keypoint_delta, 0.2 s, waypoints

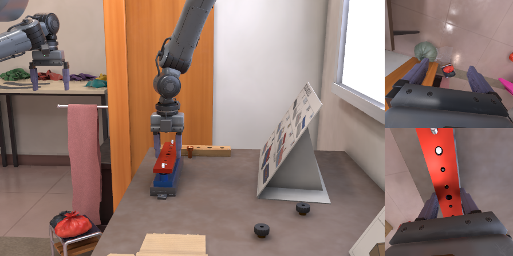R -72 386 1190, 0 100 0, 100 0 -6, 52. L -482 217 1406, 0 100 0, -100 0 -5, 94. Base. Camera 466, 0 25 97, 100 0 0

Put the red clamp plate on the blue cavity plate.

R501507498489500502509500501 L500500499 B500500500
